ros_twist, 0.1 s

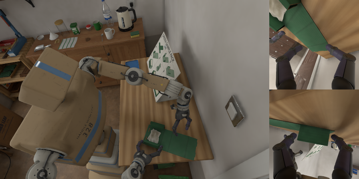R 391 -41 32, 27 78 -56, -96 22 -16, 103, tips 0 -60 146, 0 59 147. L 560 39 64, 2 -52 -85, 71 60 -36, 66, tips 0 41 142, 0 -41 143. Base. Camera 481 -304 922, -21 58 -79, 98 14 -16

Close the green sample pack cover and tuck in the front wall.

right_twist: {linear: {x: 0.000, y: 0.000, z: 0.000}, angular: {x: 0.00, y: 0.00, z: 0.00}}
right_gripper: {position: 0.103}
right_thumb: {thumb_x: 0.000, thumb_y: 0.000, thumb_z: 0.000}
right_index: {index_x: 0.000, index_y: 0.000, index_z: 0.000}
left_twist: {linear: {x: 0.000, y: 0.000, z: 0.000}, angular: {x: 0.00, y: 0.00, z: 0.00}}
left_gripper: {position: 0.066}
left_thumb: {thumb_x: 0.000, thumb_y: 0.000, thumb_z: 0.000}
left_index: {index_x: 0.000, index_y: 0.000, index_z: 0.000}
cmd_vel: {linear: {x: 0.000, y: 0.000}, angular: {z: 0.00}}
